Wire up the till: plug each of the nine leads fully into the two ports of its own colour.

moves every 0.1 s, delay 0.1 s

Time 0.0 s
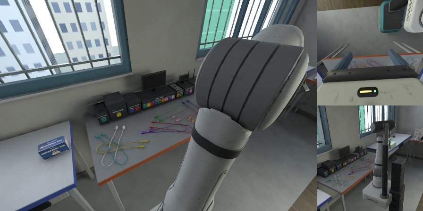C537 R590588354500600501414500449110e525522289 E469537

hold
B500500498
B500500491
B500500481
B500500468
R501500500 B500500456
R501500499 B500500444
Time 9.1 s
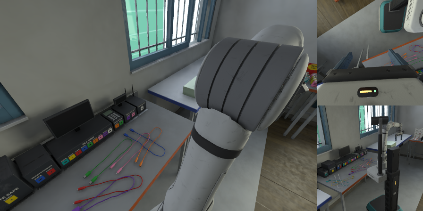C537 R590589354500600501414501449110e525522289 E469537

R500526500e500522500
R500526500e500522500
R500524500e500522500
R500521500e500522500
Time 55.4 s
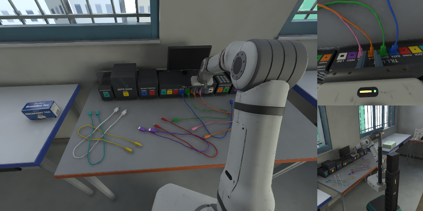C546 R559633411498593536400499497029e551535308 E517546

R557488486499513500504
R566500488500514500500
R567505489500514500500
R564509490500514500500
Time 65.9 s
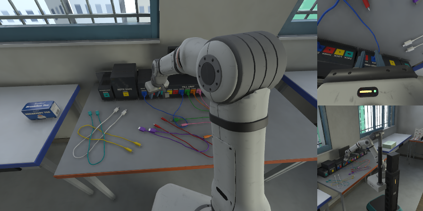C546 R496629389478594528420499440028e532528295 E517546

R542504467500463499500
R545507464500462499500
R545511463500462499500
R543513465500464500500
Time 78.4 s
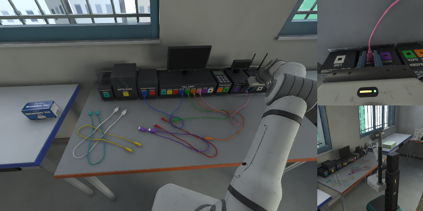C546 R639641419497593537400499494021e591565322 E517546

R500492497
R499484494499500500500
R492472488498498499500
R481468482498494499504
R463475476499483499500
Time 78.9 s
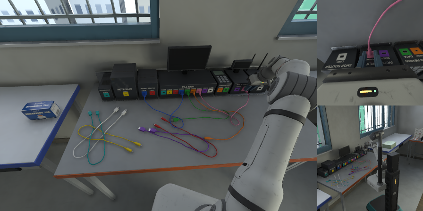C546 R636632415497593536400500490021e588558318 E517546

R449488473499474500506
R441496473499469500500
R437498472499469500504
R436499470500468500500
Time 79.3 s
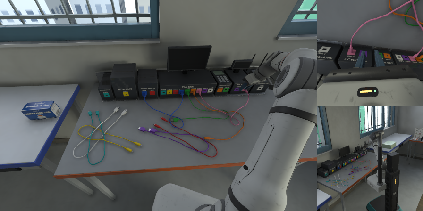C546 R616629405486594532410501457031e578544310 E517546

R435500470500467501500
R436502470499468501500
R436504470499470500500
R437506470500470500500
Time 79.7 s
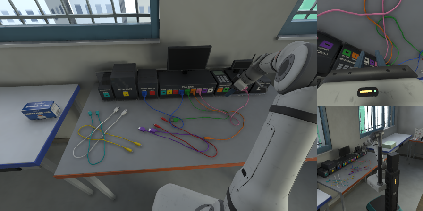C546 R587629391473594521441501419031e568535303 E517546

R438508470500470501500
R440511471499470501500
R443512472499471500500
R451512476500476500500
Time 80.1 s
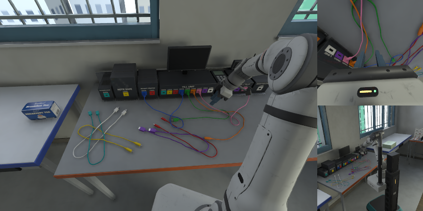C546 R565633381467594510474501403031e559531299 E517546

R461510480500482500500
R471509485500487500500
R478507489499490500500
R485505493499493501500
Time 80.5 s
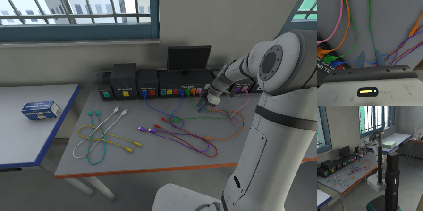C546 R549638373466594501501501400031e554530298 E517546

R491503496500495501500
R496501497
R498500498500499500500
hold
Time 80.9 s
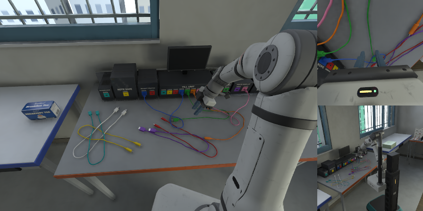C546 R546638371466594499505501400031e553529298 E517546

hold
hold
R500504500500500500495
R500509499500500500487
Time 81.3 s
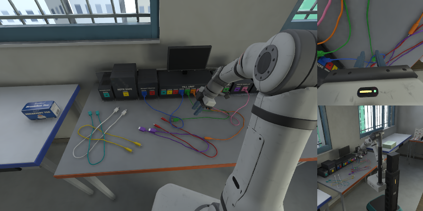C546 R546639371466594499505501400031e553530299 E517546

R500517499
R500522499500499500500
R500523499
R500520499
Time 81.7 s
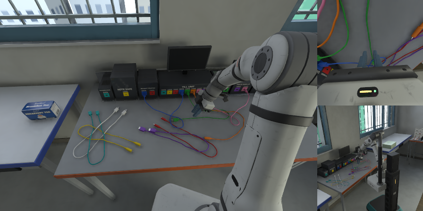C546 R546646371466594498506501400018e554532303 E517546

R500514499
R501508500
R500503500
R500501500
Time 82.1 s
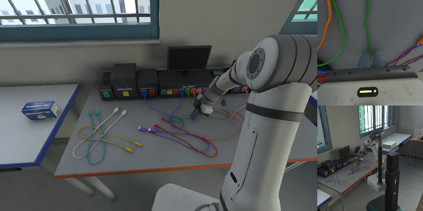C546 R546651371466594498506501400018e554534305 E517546

hold
R500500500500500500482
hold
hold
hold
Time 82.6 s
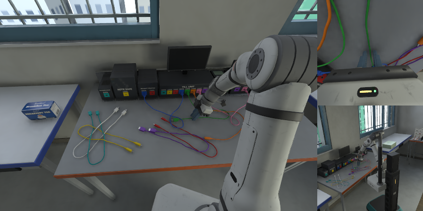C546 R546651371466594498506501400012e554534305 E517546

hold
hold
hold
hold
R506497500500501500500
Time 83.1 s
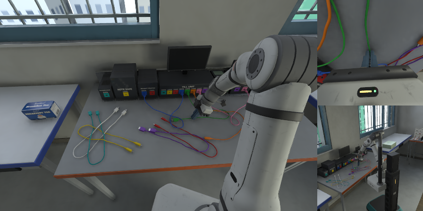C546 R546651371466594498506501400002e554534305 E517546

R513495499500502500500
R521492498500503500500
R524492498500504500500
R525492497500504500500
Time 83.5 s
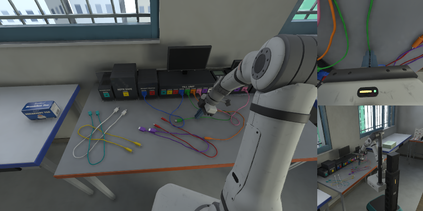C546 R554649370465594500502501400002e557533303 E517546

R526494496500504500500
R527496495500505500500
R526498495500507500500
R526500494500509500500
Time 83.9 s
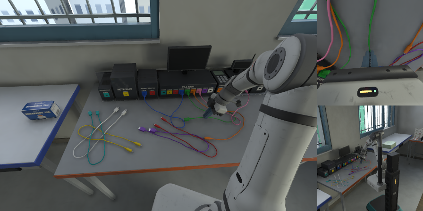C546 R564647369465594503495501400002e561532301 E517546

R526501493500509499500
R526502493500509499500
R525503493500509500500
R525505493500509500500
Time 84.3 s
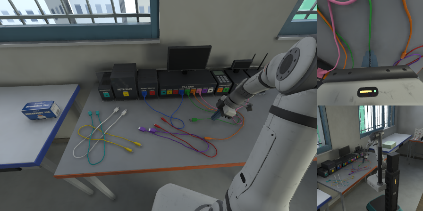C546 R576648365466594508480501402002e566532298 E517546

R524506493500508500500
R519507493499506500500
R514507495499504500500
R508506497500502499500
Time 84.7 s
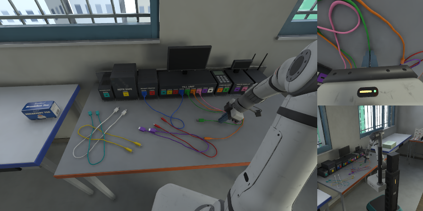C546 R583651363467594510472500404002e570533298 E517546

R504503499501501499516
hold
hold
hold
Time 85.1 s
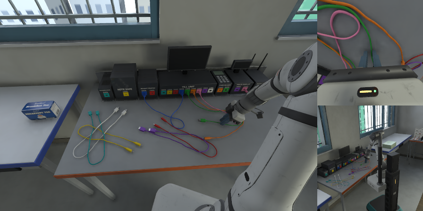C546 R584651363467594511471501404018e570533298 E517546

hold
hold
R500492500
R499483500
R499467500499500501500
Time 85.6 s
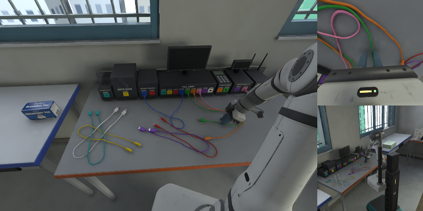C546 R584648363467594511472501404018e569532296 E517546

R494457501499499501513
R477461504500496500500
R459475505500492500514
R455494506500492500500
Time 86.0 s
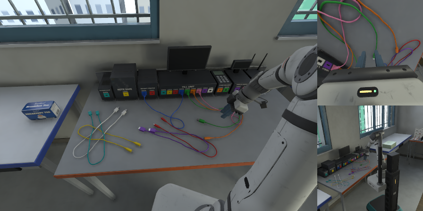C546 R575634364467594508477500403032e562527290 E517546

R462506505500493501500
R472511504500495501500
R479510503500496500500
R487507502500497500500
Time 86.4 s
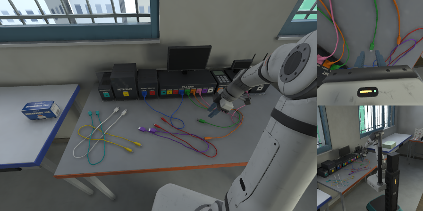C546 R563637366466594505485500401032e558527292 E517546

R492504501
R496503501
hold
hold
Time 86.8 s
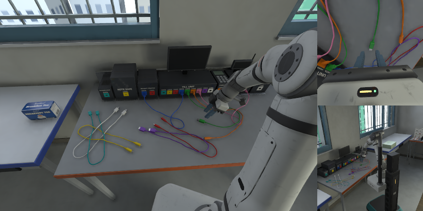C546 R560638366466594505486500401032e558528293 E517546

hold
R499503499500504500500
R498508498500510500500
R497516497500518500500
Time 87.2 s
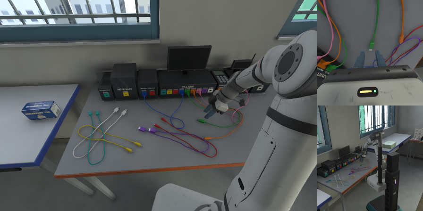C546 R560640366466594507480500402032e558528293 E517546

R497521496500523500500
R497523496500517500500
R498522497
R499517499
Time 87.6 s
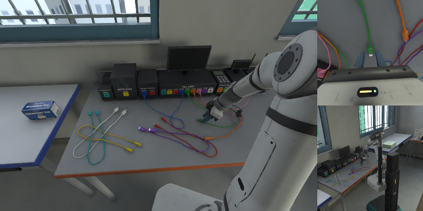C546 R559649365468594514459500409032e558528295 E517546

R500510500501500500468
R500504500
hold
hold
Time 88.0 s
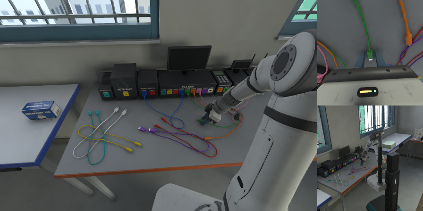C546 R559651365468594515459500409021e558529296 E517546

hold
hold
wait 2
R500494500
R501485501500501500500
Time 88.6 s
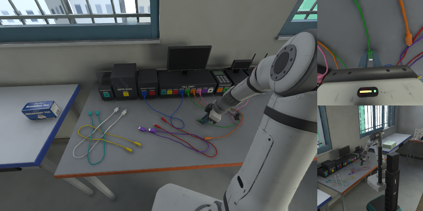C546 R559651365468594515459500409015e558529295 E517546

R506470504500503500500
R513461510500507500500
R526467520499517500500
R538479529499528500500
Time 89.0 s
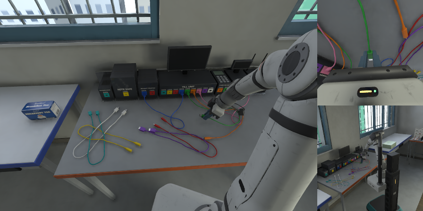C546 R562639368469594517452501412015e558526290 E517546

R548490536500534500500
R552494539500535499500
R554497540500534499500
R555501541500533500500
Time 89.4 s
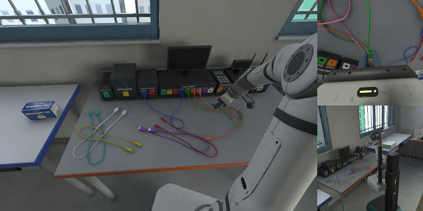C546 R585634384482594529414499449015e564530296 E517546

R554505539501531500500
R550508537501529499500
R539510532501523499500
R526511527500516499500
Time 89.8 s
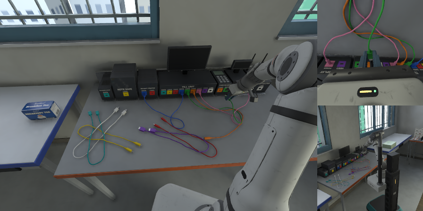C546 R605637399494594534401499486015e572538306 E517546

R513511522500508500500
R505511518500503500500
R501509512
R500506507
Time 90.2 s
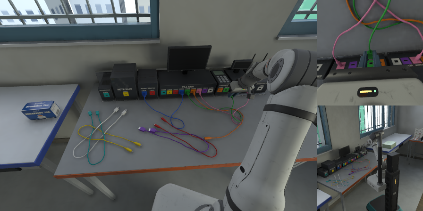C546 R609642407497594534400499494015e574544313 E517546

R500503504
hold
hold
hold
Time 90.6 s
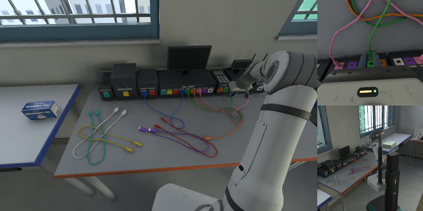C546 R609642408497594535400499494015e574545314 E517546

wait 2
R500500503501500499500
R499499507
R499500510502500500500
R499500511502500500500
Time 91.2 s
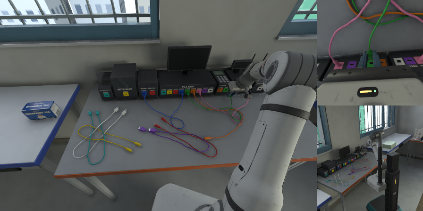C546 R608642410498593536400500494015e574546315 E517546

R500500510502500500500
R499499508
R499500507
R499500507
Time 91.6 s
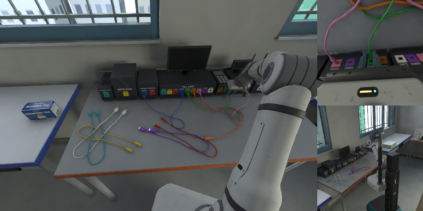C546 R608642413498593538400500494015e575548316 E517546

R499500507
R499500507
R499500509
R499500510
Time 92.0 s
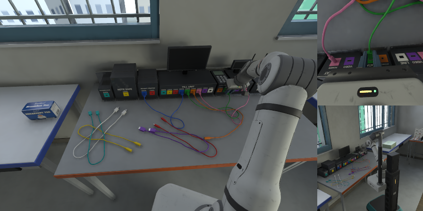C546 R608642416498593537400500494015e575550318 E517546

R499500511
R499500513
hold
hold
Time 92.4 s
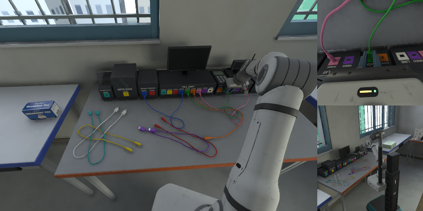C546 R608642418498593536400500494015e575551320 E517546

R499500508
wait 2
R499500504
R500500501503500500510
R500500500502500500509
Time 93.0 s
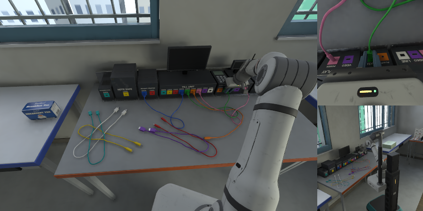C546 R608642418498593536400500494015e575550319 E517546

hold
hold
hold
hold
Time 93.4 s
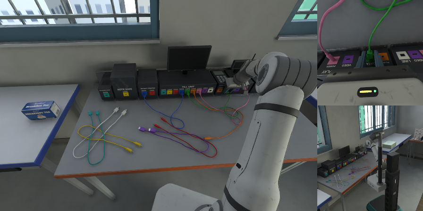C546 R608642417498593537400500494024e575550319 E517546

R500492497
R499483493499499500500
R495472483499497500500
R489468473498492500503
